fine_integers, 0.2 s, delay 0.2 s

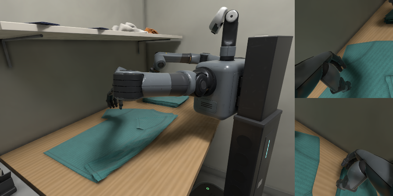R 605 47 949, -1 0 -100, 98 20 0, 42, tips 17 17 124, 26 76 124, 6 76 124, -15 76 121. L 506 353 911, -6 -1 -100, -99 -11 6, 41, tips 17 -18 123, 26 -75 125, 6 -76 124, -15 -76 121. Base. Camera -342 763 1251, 76 -57 -31, -61 -79 -3
60515,4659,94887,-19791,-24339,40,4222,1720,1717,12358,2621,7613,12424,560,7565,12413,-1518,7605,12138,50610,35287,91084,23087,-20635,-612,4136,1682,-1772,12350,2612,-7542,12496,560,-7574,12406,-1520,-7625,12123,0,0,0

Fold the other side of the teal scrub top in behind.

60473,4657,94920,-19806,-24340,30,4232,1720,1672,12330,2652,7673,12414,560,7564,12413,-1491,7596,12126,50574,35291,91112,23095,-20639,-602,4144,1696,-1805,12355,2631,-7593,12496,560,-7626,12474,-1566,-7627,12125,7,1,2460
